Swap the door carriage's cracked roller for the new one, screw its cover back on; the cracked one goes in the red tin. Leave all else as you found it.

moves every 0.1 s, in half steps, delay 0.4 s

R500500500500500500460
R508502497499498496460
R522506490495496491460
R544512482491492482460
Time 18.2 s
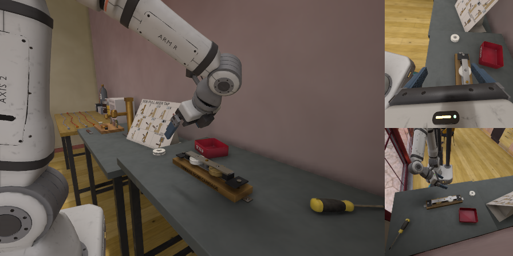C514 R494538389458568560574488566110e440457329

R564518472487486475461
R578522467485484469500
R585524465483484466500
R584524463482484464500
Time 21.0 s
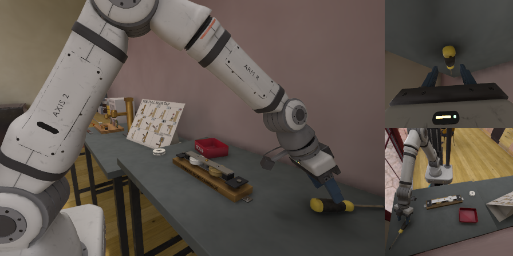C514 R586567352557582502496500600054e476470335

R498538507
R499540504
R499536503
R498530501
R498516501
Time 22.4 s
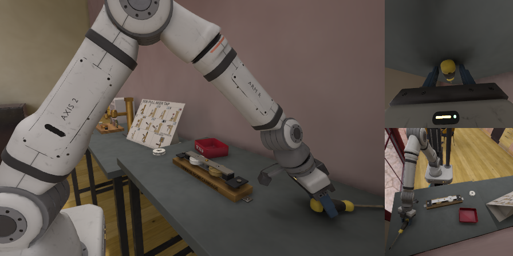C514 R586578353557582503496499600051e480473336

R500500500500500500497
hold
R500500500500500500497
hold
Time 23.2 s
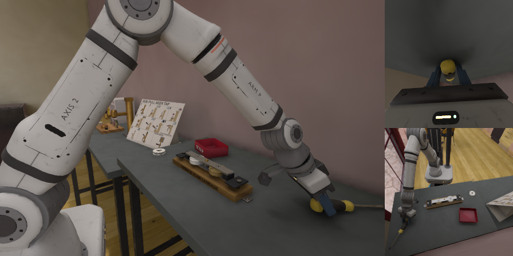C514 R586578353557582503496500600039e481473336

R499500498500500500497
hold
R500500500500500500497
hold
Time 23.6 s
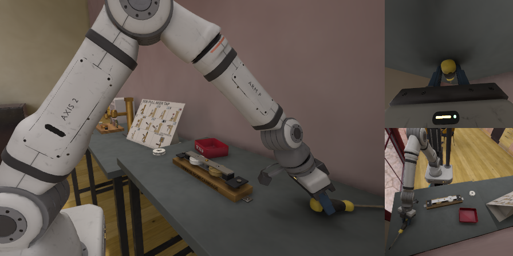C514 R586578353557582503496500600033e481473336

R500500500500500500497
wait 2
R493492505503504503500
R485484512507508508500
R477470523514512516500
R469462533521516522500
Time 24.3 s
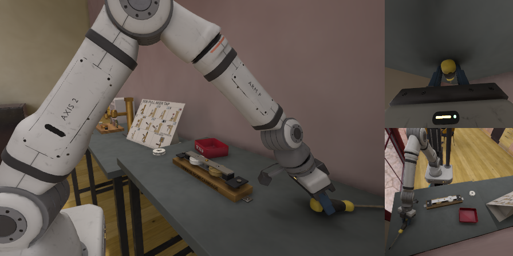C514 R586578353557582503496499600033e480473336

R465456538524518525500
R467454538524518525500
R470456534525518527500
R473456531525518527500
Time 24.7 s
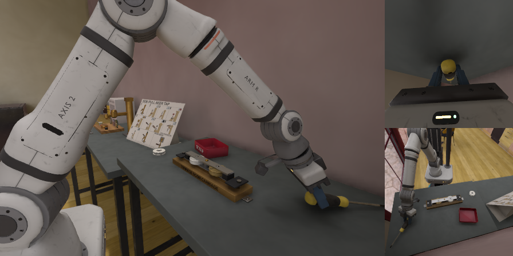C514 R581573357549587507504490599033e477471336

R474454529524518525500
R475456526522520526500
R479456523522520526500
R480458522525518527500
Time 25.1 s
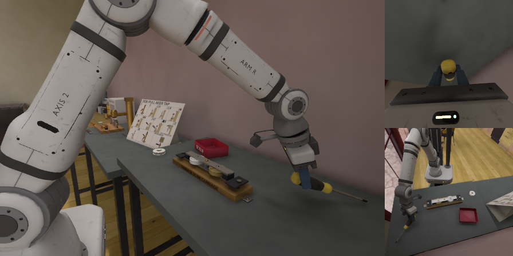C514 R575564365534592517520475595033e474469336

R483458519525518527500
R485460518524518525500
R487462516524518525500
R486462514524518525500
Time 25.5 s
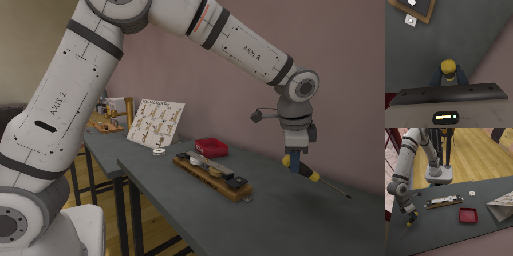C514 R571556369522594527536467587033e473469335

R489464510525520527500
R490466508525520527500
R491470505524518525500
R492470503524518525500
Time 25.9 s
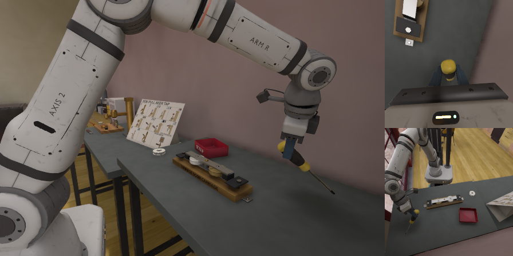C514 R567547373508590542555461574033e475469333

R492472501524518525500
R493476498524520525500
R492478496524520525500
R492482496525518527500
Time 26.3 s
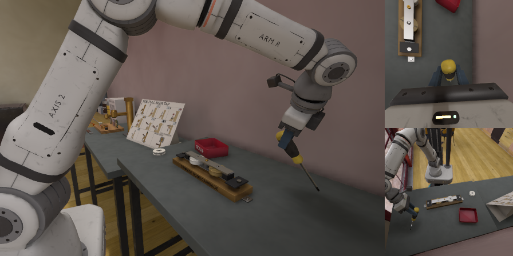C514 R565540375498582557571461559033e477470331

R493484494525518527500
R493488492524518525500
R492490490524520525500
R491494488524518525500
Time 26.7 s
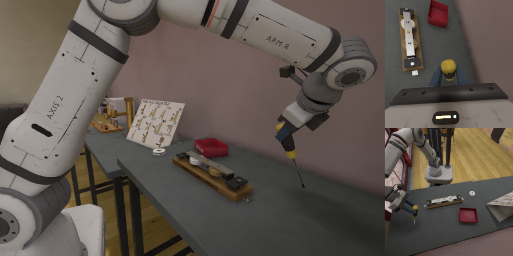C514 R564536374493570571584467542033e478471327

R493500486525518527500
R493506486525518527500
R492514484524520525500
R492518484522518526500
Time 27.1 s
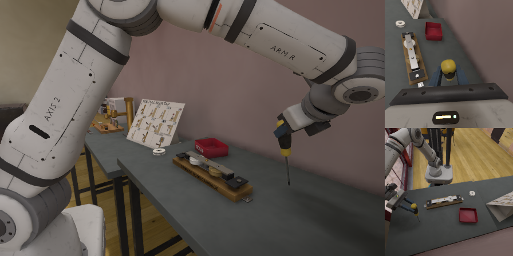C514 R562534372491556582594477525033e479472324

R492520484521516522500
R493520488517512517500
R495520493510508509500
R499520496
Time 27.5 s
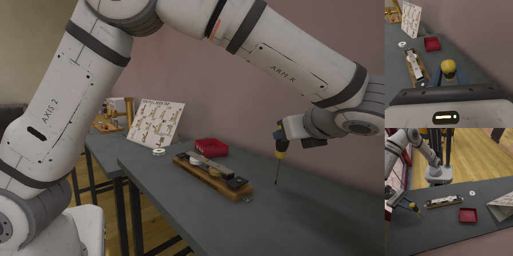C514 R561536369494540592599492510033e481473321

R500514500
hold
hold
hold
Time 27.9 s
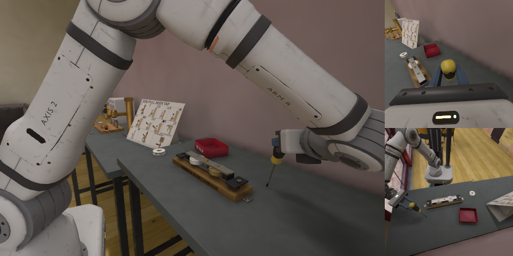C514 R560540367497531595600500503033e483474319

hold
R500502500489500500500
R500502500478500499500
R498502501470498498500
R499502498465498498500
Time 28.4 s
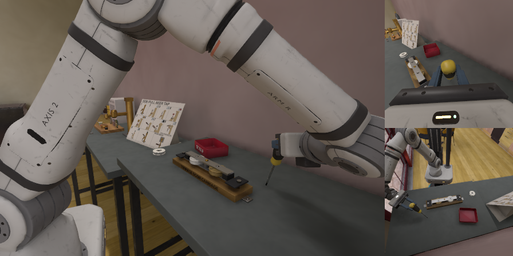C514 R560541367497531595600500503033e483474319

R501502497463500499500
R501500497461500499497
R499500498461500497497
R501500497463500497500
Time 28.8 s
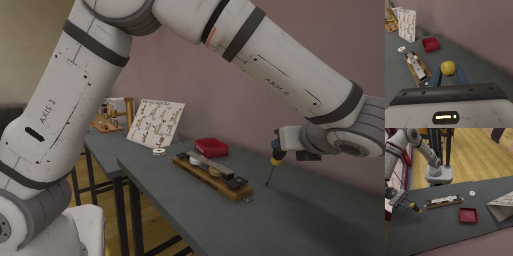C514 R560541367496544590600500504033e481473320

R499500498463500499497
R499502496463500499497
R499502496463500499500
R499502498463500499500
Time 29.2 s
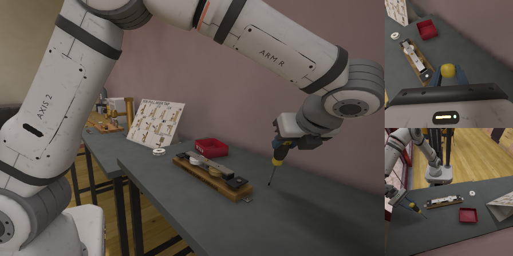C514 R560541367497569573600500504032e475469324

R501502497461500499500
R501502497461498499500
R499502498468500499500
R499498498474500499500
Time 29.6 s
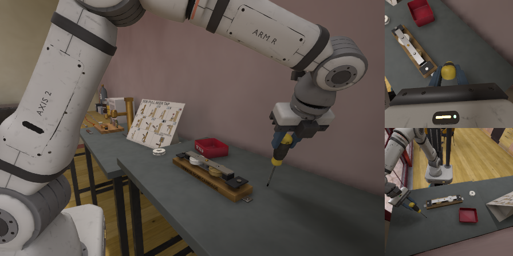C514 R560541366498585553600500503032e472467328

R499488498485500499500
R495474504491498499497
R475456518493492498497
R449444536489486498500
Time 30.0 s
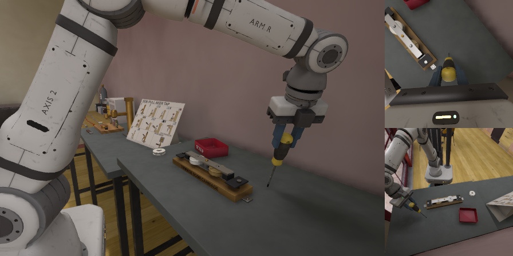C514 R560541365499594533600500503031e471467332

R429442551486482497497
R419448557483482495500
R411456560483480495500
R408460562482480498500
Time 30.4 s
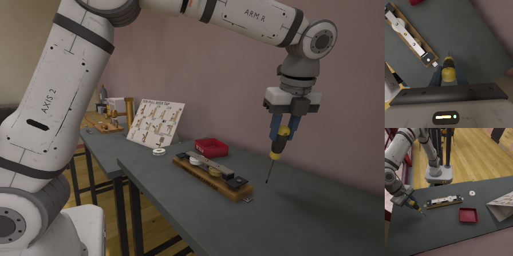C514 R557535368499596528600499507031e469466333

R408464562482480498500
R407470560484480497500
R408480557484482497500
R417488552486484497500
